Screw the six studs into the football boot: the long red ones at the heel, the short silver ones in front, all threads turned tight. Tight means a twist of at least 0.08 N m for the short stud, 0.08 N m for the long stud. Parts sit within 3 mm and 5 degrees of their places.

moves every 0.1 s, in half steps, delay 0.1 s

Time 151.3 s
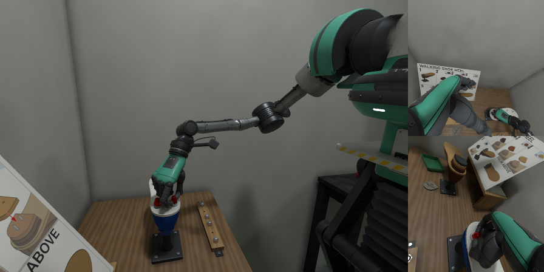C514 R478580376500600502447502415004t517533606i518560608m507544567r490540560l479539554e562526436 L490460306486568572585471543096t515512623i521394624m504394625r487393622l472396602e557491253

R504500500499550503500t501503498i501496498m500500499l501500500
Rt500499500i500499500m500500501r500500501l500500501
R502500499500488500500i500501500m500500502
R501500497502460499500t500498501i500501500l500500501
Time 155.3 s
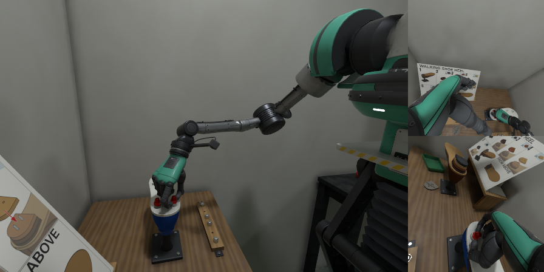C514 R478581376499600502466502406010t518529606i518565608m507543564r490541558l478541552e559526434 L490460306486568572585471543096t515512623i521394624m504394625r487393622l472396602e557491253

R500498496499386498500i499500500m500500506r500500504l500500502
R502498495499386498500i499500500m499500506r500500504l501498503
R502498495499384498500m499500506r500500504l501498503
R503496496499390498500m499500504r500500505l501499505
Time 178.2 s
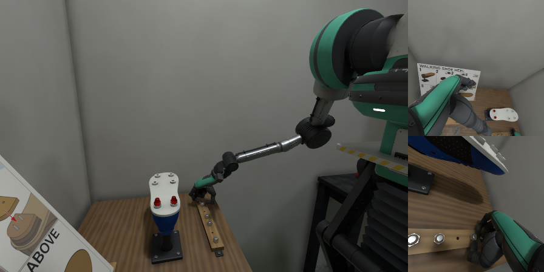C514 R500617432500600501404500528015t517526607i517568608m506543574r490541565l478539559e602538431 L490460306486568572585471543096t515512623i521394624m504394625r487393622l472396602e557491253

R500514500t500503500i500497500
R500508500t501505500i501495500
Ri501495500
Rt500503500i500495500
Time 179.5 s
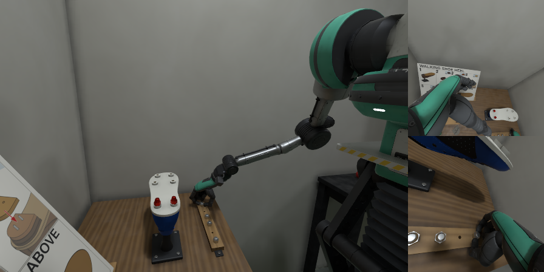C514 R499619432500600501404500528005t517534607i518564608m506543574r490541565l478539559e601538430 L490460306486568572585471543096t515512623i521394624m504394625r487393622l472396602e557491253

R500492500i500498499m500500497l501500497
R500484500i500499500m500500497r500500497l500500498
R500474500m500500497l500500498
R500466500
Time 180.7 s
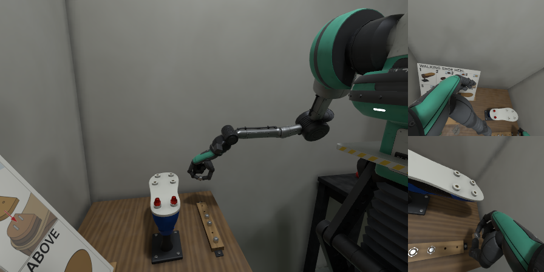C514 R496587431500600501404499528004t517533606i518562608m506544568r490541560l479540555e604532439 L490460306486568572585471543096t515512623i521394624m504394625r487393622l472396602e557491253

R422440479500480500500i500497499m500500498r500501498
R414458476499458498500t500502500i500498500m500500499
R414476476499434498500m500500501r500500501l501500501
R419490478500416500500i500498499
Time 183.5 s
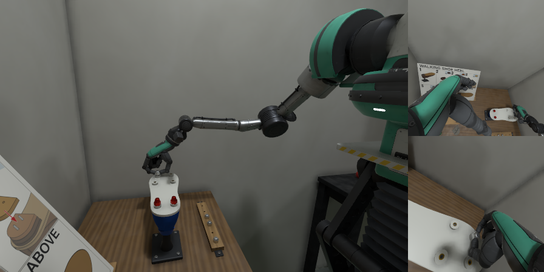C514 R457579421500600500400500504005t518533606i518562607m506544568r490542560l479540555e565530432 L490460306486568572585471543096t515512623i521394624m504394625r487393622l472396602e557491253

R502500499503612501500i500496499m500500498l500501499
R501500497502612499500r500500498l500501498
R501500497504614498500m500500498
R499500498504614498500
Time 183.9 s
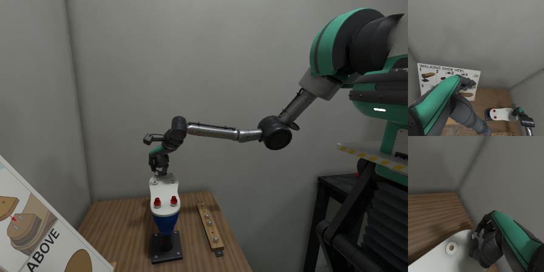C514 R457579420499600500436500576005t517533606i518561607m506544566r490542559l478541553e559535414 L490460306486568572585471543096t515512623i521394624m504394625r487393622l472396602e557491253

R499500498501610497500
R498500496501594497500e411426451
R499500498501574497500
R500500500501544497500
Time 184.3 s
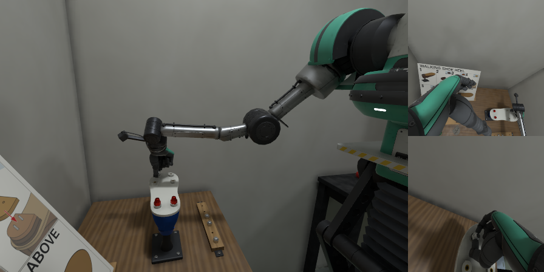C514 R457579420499600501509499600005t516532606i518561608m506544565r490542558l478541553e541525399 L490460305486568572585471543096t515512623i521394624m504394625r487393622l472396602e557491253

hold
R500500500500504500500
hold
R500500500499500498500
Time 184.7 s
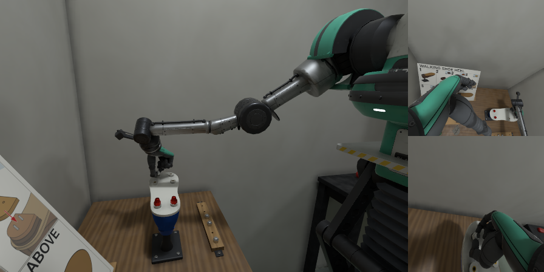C514 R457579420499600501528499596005t516533606i518561608m506544565r490542558l478541553e535518397 L490460306486568572585471543096t515512623i521394624m504394625r487393622l472396602e557491253

Rt502504499i500497499r500501499
Rt502503499i500498499r500501500
Rm500500501r500500501l500500501
Rt500501500i500499500r500499501
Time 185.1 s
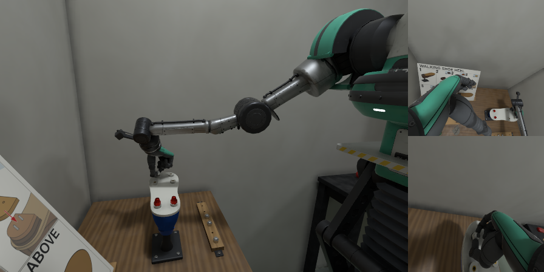C514 R457579420499600501528499596005t517533606i518562608m506544565r490542558l478541553e535518397 L490460306486568572585471543096t515512623i521394624m504394625r487393622l472396602e557491253

R499500503500496500500t499500500i500501500m500500499r500499500l500500499
R499500503500474500500t500499500m500500499l500500499
R499500503500446500500t500498501i500502500
R502500504500418500500t500497501i499503500
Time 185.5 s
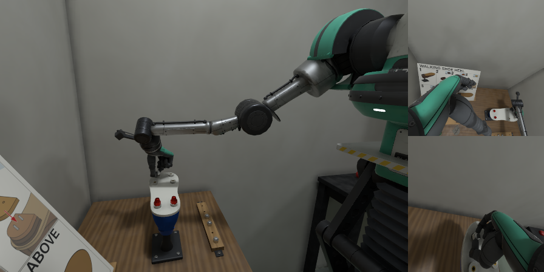C514 R457579420499600501521499598006t516532607i518562608m506544565r490541558l478541552e537521398 L490460306486568572585471543096t515512623i521394624m504394625r487393622l472396602e557491253

R502500504499396498500t500496500i500504500
R502500504499384498500t500496500i500503500e589546586
R501500502498382501500t500497499
R500500500498382501500t500499499m500500501r500500501l501500501
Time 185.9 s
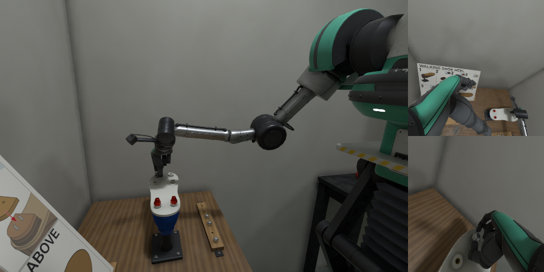C514 R457579421501600502451499587012t516528607i518566608m506544565r490541558l478541552e554534411 L490460306486568572585471543096t515512623i521394624m504394625r487393622l472396602e557491253

R498500501498382501500m500499505r500500502l500500503
R498498501496386502500m500499507
R498498501496392500500t501501500i500499500m500500508r500499507l501498505
R496498502496402502500i500498499m500500505l501498505
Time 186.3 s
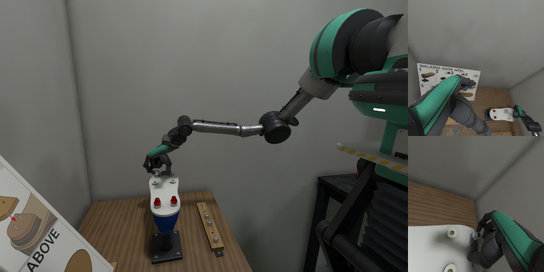C514 R457580420501600502402500519013t517527606i518567608m506543569r490541560l478541555e565532429 L490460306486568572585471543096t515512623i521394624m504394625r487393622l472396602e557491253

R495496503496416502500t501504499i500496498m500500501r500499504l501499503
R496496502496442502500t500505500i500495500m500500501r500500502l500500502
Rt500504500
Ri500496501
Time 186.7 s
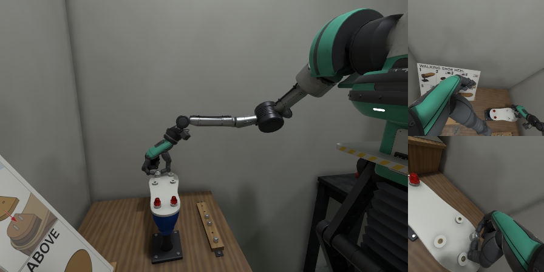C514 R456580421500600502408501460008t517530606i518563607m506543573r490540565l479539559e561524437 L490460306486568572585471543096t515512623i521394624m504394625r487393622l472396602e557491253

Rt500502500i500499500
R503500501500520500500t500499499i500498499
R503500501500550500500t501502498i501496497m500500498r500500498l501500498
R502500499500576500500t501505497i502493496m500500497r500500497
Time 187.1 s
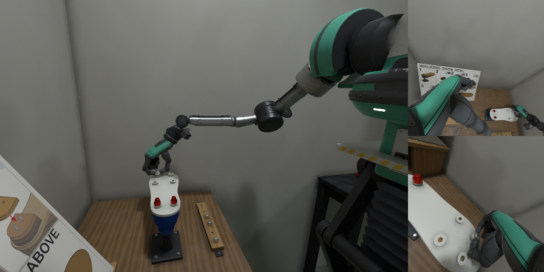C514 R456580421500600502407500463006t517532606i518562608m506543574r490540566l478539560e562525437 L490460306486568572585471543096t515512623i521394624m504394625r487393622l472396602e557491253

R502500499500594500500i502492496m500500497l501501497
R504500498500604500500t500506498i501491497m500500497r500500497l501500497
R504498498502612499500m500500497r500500497
R501500497502618499500t500506498m500500497r500500497l500500498
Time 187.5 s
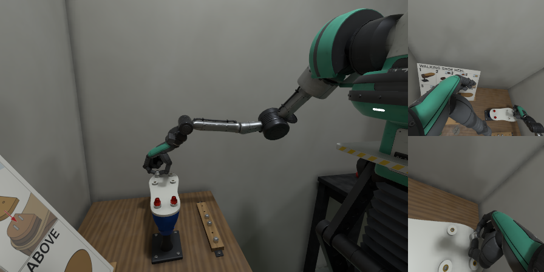C514 R457580421500600500404500527004t518533605i519561607m506543571r490540563l479540557e564532430 L490460306486568572585471543096t515512623i521394624m504394625r487393622l472396602e557491253

R501500497503618501500m500500497r500500497l500500498
R501500497502618499500m500500497l500500498
R501500497502618499500m500500497r500501497l500501498
R498500496502610499500
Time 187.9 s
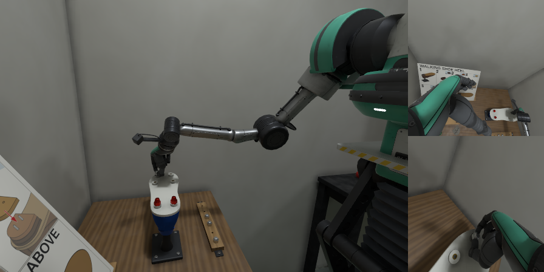C514 R457579420499600500458500591004t518532606i518560608m506544567r490540560l479539554e553533410 L490460305486568572585471543096t515512623i521394624m504394625r487393622l472396602e557491253

R498500496501592497500m500501497r500501498l500501498
R499500498501566497500t501504498i501495498m500500499l500500499
Rt501500500i500499500m500500501r500499501l500499501
R498500501499496498500t501499500i500501500
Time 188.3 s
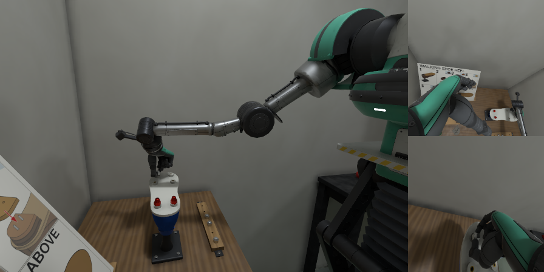C514 R457579420499600501525499597005t517532606i518560608m507544564r490541557l478541552e536519397 L490460306486568572585471543096t515512623i521394624m504394625r487393622l472396602e557491253

R500500500499464498500t500498500i500502499
R501500502500436500500t500497501i500502500e563566539
R502500504498408501500t500496501i500503500
R501500502497390499500t500495501i500505500m500500503r500500502l501500502
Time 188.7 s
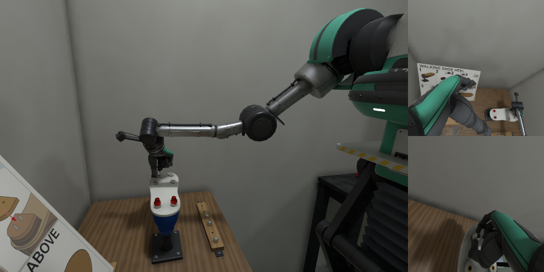C514 R457579420500600502502498600007t517530606i518562608m506544565r490540559l478540553e542526401 L490460306486568572585471543096t515512623i521394624m504394625r487393622l472396602e557491253

R501500502500384500500m500500506
R499500503500382500500t500499499i500502499m500500506r500501504l500500502
R499498503498382501500t500501499m500500505r500500504l500500502e557494597
R498498501498384501500m500500503r500500504
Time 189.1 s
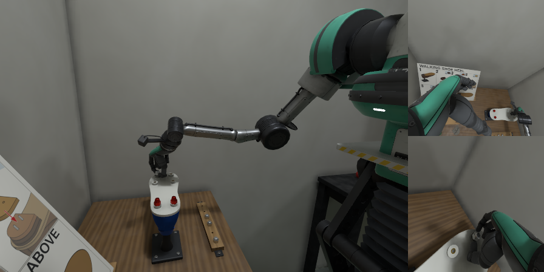C514 R457580420501600502427499568014t518526607i518567608m506544571r490540561l479539555e560535417 L490460306486568572585471543096t515512623i521394624m504394625r487393622l472396602e557491253

R498498501498386501500m500500502l500500502
R496498502496396500500t500504500i500496500r500500502l500500503
R495496504496414500500t500505500i500495500m500500501
R495496504496440502500
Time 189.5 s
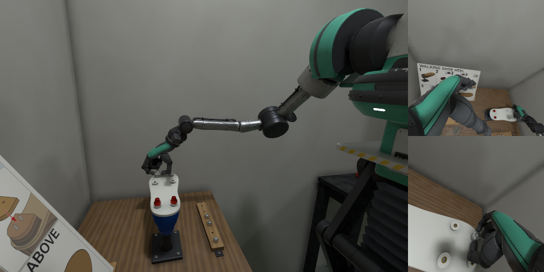C514 R457580420501600503400501492012t518528606i518566607m506544574r490540565l478539558e564528435 L490460306486568572585471543096t515512623i521394624m504394625r487393622l472396602e557491253

R496496502496470502500i500495500
Rt500502500i501495500
Rt500497500i500499500
R501498502t500501498i500498498m500500499r500500499l501500499
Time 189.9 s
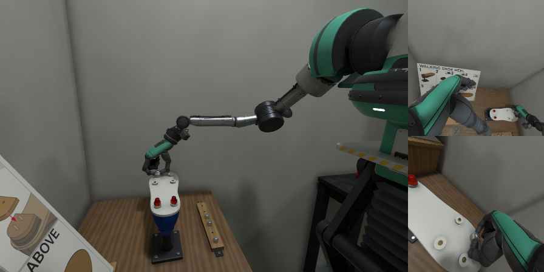C514 R456580421500600502406501465005t518531607i518561608m507543574r491540566l478539559e562524437 L490460306486568572585471543096t515512623i521394624m504394625r487393622l472396602e557491253

R501500502500510500500t501504497i501495497m500500497r500500497l501500497
R501500502500534500500t501506497i502493496
R503500501500562500500i501494497m500500497r500500497
R504500498500588500500t500507498i501492497m500500497r500500497l500500498
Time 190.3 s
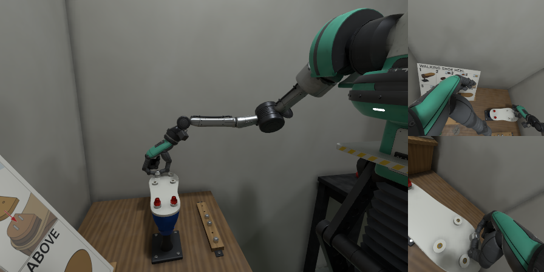C514 R456580421500600501403501476005t518532605i518560607m507544572r491540563l479539557e563525437 L490460306486568572585471543096t515512623i521394624m504394625r487393622l472396602e557491253

R504500498500606500500m500500497l500500498
R502500499503614501500m500500497r499500497l500501498
R502500499502616499500m500500497r499500497l500501498
R502502499502616499500
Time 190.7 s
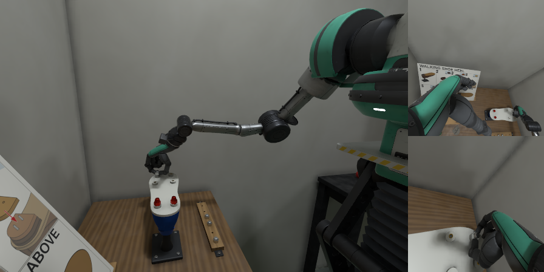C514 R457579421500600500412500547004t518532606i518560608m507544568r491540560l479540555e563533426 L490460306486568572585471543096t515512623i521394624m504394625r487393622l472396602e557491253

R502502499502616499500m500500497r500501498l500501498
R501502497502618499500
R499500498501612497500
R499500498501590497500m500501498r500501499l500501498
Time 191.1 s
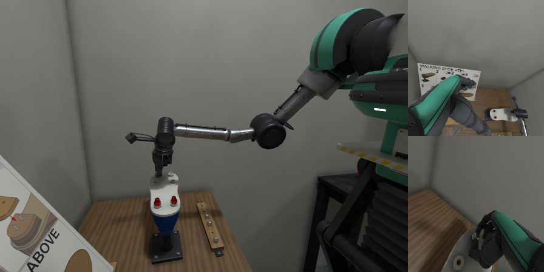C514 R457579420498600500479499598004t517532606i518560608m507544565r490541558l478541552e549531406 L490460305486568572585471543096t515512623i521394624m504394625r487393622l472396602e557491253

R499500498501564497500t501505497i501495497m500501499l500500499
R500500500501532497500t500501499i500499499m500500501l500500501
R500500500499502498500t501499500i500501500m500499501r500499501
R501500502499470498500t501498500i500501500l500500501
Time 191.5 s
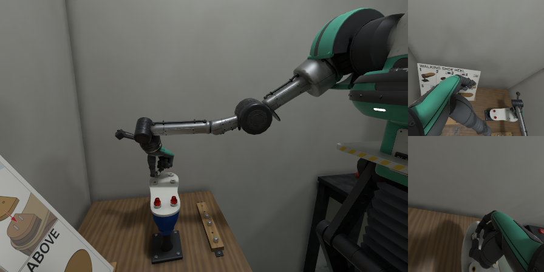C514 R457579420499600501528499596005t517533606i518560608m507544564r490541557l478541551e536518397 L490460306486568572585471543096t515512623i521394624m504394625r487393622l472396602e557491253

R500500504500442500500t501497500i500502500
R500500504500414500500t500497500i500502500
R501500502499396498500t499495502i499505500m500500503r500500502l500500501e586562575
R503500501499388498500t499495501m500500506l501498503
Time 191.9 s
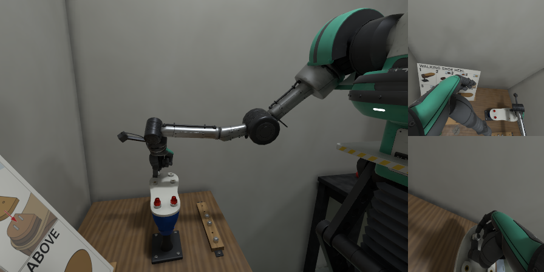C514 R457579421499600501488498599008t518529606i518563608m507544564r490540558l478541553e546529403 L490460306486568572585471543096t515512623i521394624m504394625r487393622l472396602e557491253

R501502502497384499500t499496500m500500506r500501504l500499502
R498500501498384501500t500501499m500500506r500500504l501498504
R498498501498386501500r500500504e546482593
R498498501498386501500i500500499m500500503r500500503l501499503
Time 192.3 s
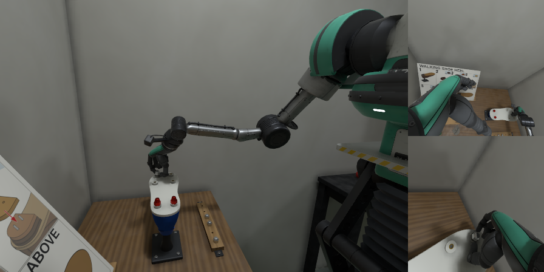C514 R457580421501600502418499557015t517525607i517567608m507543571r490541562l478540555e562535421 L490460306486568572585471543096t515512623i521394624m504394625r487393622l472396602e557491253

R498498501496392502500t500503500i500498500r500500503l500500503
R498498501496412502500t501502499i501497499l500500502
R496498502496436502500t501500500i500499500
R498498501498468501500t501503500i501495500
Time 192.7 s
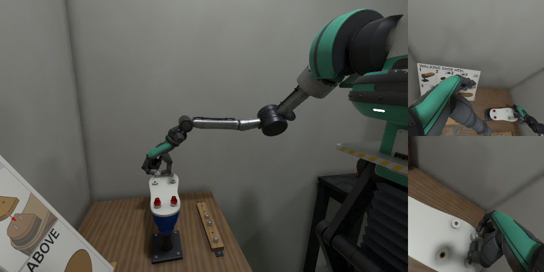C514 R457580421500600502401500485011t517528606i517565608m507543574r490540566l478539559e564527436 L490460306486568572585471543096t515512623i521394624m504394625r487393622l472396602e557491253

Rt500504500
Ri501495500
R501500502497508499500t500503500i500500499
R501500502497530499500t500502500i500500499
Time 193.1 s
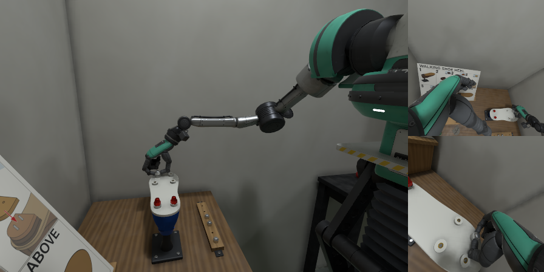C514 R457580421500600502404500471006t518531606i518562608m507543574r490540566l478539560e563525438 L490460306486568572585471543096t515512623i521394624m504394625r487393622l472396602e557491253

R503500501500558500500t500499499i500497498
R502500499502586499500t500502498i501494498m500500498r500500498l501501498
R502500499502604499500t500505497i501491497m500500497r500500497
R502498499501612502500t501506497m500500497l501500497
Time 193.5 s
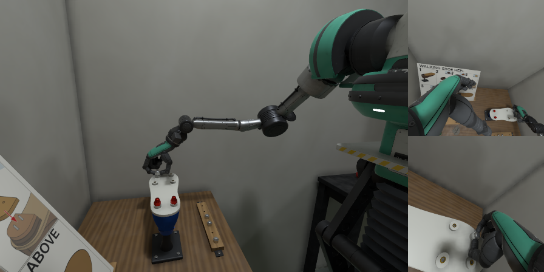C514 R457580421501600501401500510005t518532606i518562608m507543574r490540566l479539559e564529433 L490460306486568572585471543096t515512623i521394624m504394625r487393622l472396602e557491253

R503498496503614501500t501506497i501491496m500500497r500500497l500500497
R503500496502616499500m500500497r500500497
R501498497502614499500t500507497m500500497r500500497l500500498
R498498496502614499500m500500497r500500497l501501498
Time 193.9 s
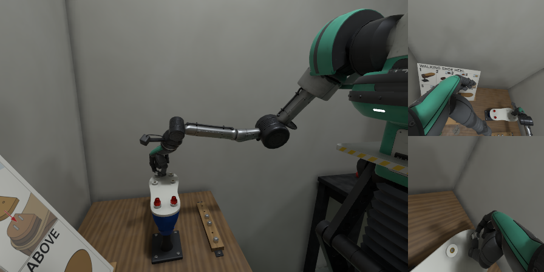C514 R457580421499600500442500581004t518532605i518560608m507543569r490540562l479540556e557534415 L490460306486568572585471543096t515512623i521394624m504394625r487393622l472396602e557491253

R498498496502608499500m500500497l501501498
R499498498502588499500m500500497r500501497l500501498
R497498499501562497500t501504498i501494498m500500499r500500499l500500499
R498498501501532497500t500501500i500499500m500500501r500500501l500500501
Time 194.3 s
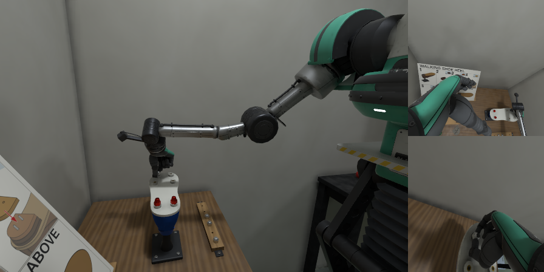C514 R457580420498600501514500599003t517533606i518560608m507543566r490541559l479541553e540524399 L490460305486568572585471543096t515512623i521394624m504394625r487393622l472396602e557491253

R500498500500502500500t501499500i500501500m500500502
R499498503500470500500t501498500i500501499
R499500503499442498500t501497501i500501499
R501500502499412498500t500497501i500502500
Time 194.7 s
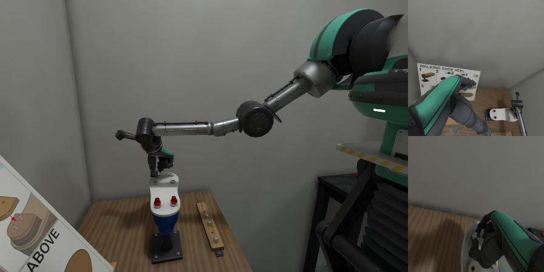C514 R457579420499600501518499598005t517532606i518561608m507543567r491541560l479541554e538522398 L490460306486568572585471543096t515512623i521394624m504394625r487393622l472396602e557491253

R502500504500392500500t499495501i499506500m500500502r500500502l500499501e588560576
R501500502500384500500m500500504r500500503l500498503
R501500502498384501500t500498499i500503500m500500505r499500504
R501500502498384501500t500501499m500500505l501499503
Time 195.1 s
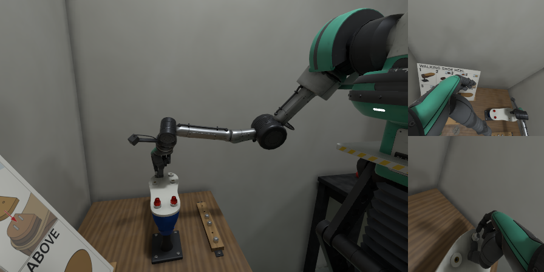C514 R457579420500600502447499585013t517527607i517566608m507543569r491540561l479539555e555534412 L490460306486568572585471543096t515512623i521394624m504394625r487393622l472396602e557491253

R498498501498384501500r500500502l500500502e542480595
R496498502497386499500t500501500r500500502
R496498502496392500500t501503500i500496500r500500502l500501502
R497498504496412502500t500504500i500495500
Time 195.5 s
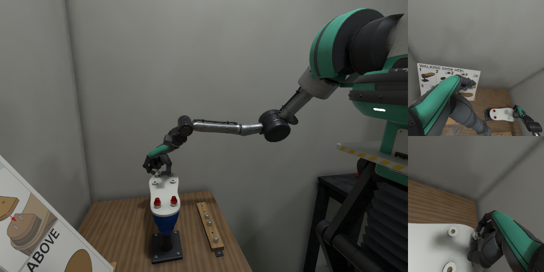C514 R457580420501600503401501515012t517527606i518567608m507543574r490540565l479539558e564531431 L490460306486568572585471543096t515512623i521394624m504394625r487393622l472396602e557491253

R495496504496436502500i500495500
R497498504496464502500t500503500i501495500
Ri500500499
Rt500502500
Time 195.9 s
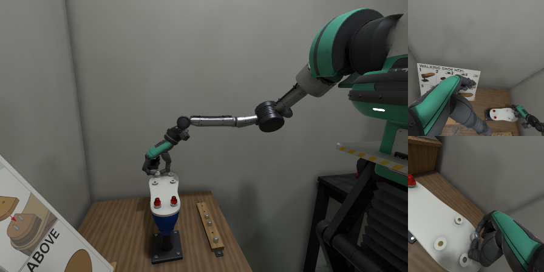C514 R457580421500600502406500466006t517531606i518562608m507543574r490540566l479539560e562524438 L490460306486568572585471543096t515512623i521394624m504394625r487393622l472396602e557491253

Rt500498499i500498499
R500498500500506500500t500501498i501494498m499500499r500500499l500500499
R500500500500530500500t501504497i502491497m500500497r500500497l500500497
R503500501499556498500t501506497i502491496l501500497
